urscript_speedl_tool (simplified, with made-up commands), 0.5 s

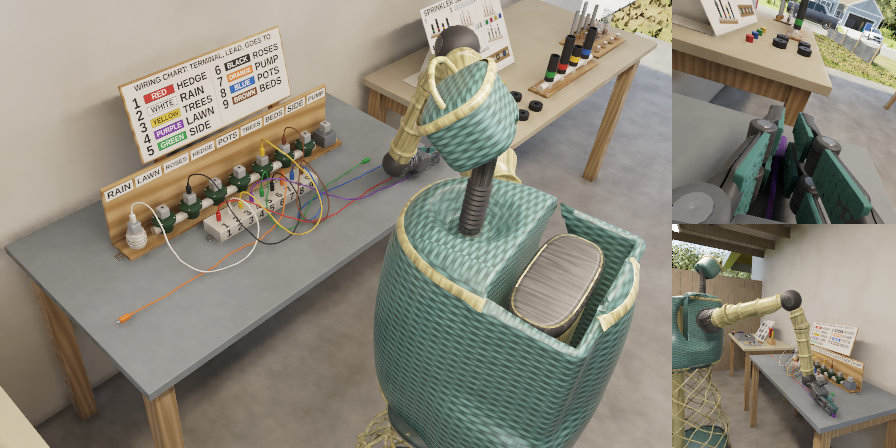R 399 1325 1919, 65 31 70, 73 0 -68, 12. Base. Camera 1355, 3 65 76, 100 -5 0

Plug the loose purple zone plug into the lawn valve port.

speedl(in_tool([0.025, -0.003, -0.023, -0.06, -0.04, 0.02]), a=5)
rq_move(255)
set_base([0.000, 0.000, 0.000])
